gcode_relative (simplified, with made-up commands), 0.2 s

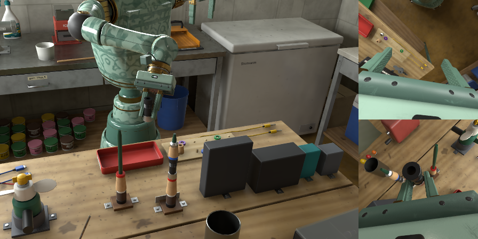R 607 -523 285, 30 -63 -71, -91 -42 0, 25. L 412 -18 431, 0 0 -100, 0 100 0, 110. Base. Camera 1258 -1224 827, -53 69 -50, 77 63 5

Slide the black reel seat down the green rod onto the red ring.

T1 G91 G1 X-7.6 Y-42.3 Z7.8 A-0.2 B-0.2 C-4.3 S0.0
